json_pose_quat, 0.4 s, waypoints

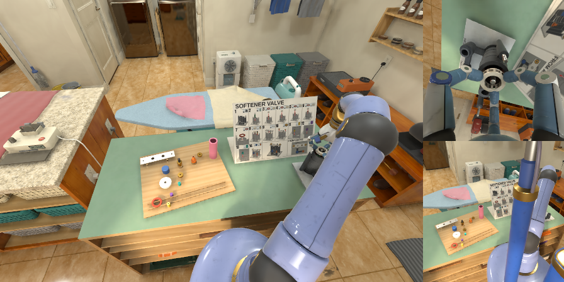R 477 -406 142, 0 -3 -100, 99 -15 1, 37, tips 0 -27 133, 22 14 132, -21 14 133. Base. Camera 20 140 750, 69 -9 -72, -13 -99 0
{"arm": {"position": [0.477, -0.406, 0.142], "rotation": [0.010, 0.757, 0.653, -0.007], "gripper": 0.037, "thumb": [0.000, -0.027, 0.133], "index": [0.022, 0.014, 0.132], "middle": [-0.021, 0.014, 0.133]}, "base": [0.000, 0.000, 0.000]}

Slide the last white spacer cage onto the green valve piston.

{"arm": {"position": [0.478, -0.406, 0.131], "rotation": [0.011, 0.757, 0.653, -0.007], "gripper": 0.022, "thumb": [0.000, -0.024, 0.132], "index": [0.018, 0.012, 0.130], "middle": [-0.018, 0.013, 0.131]}, "base": [0.000, 0.000, 0.001]}
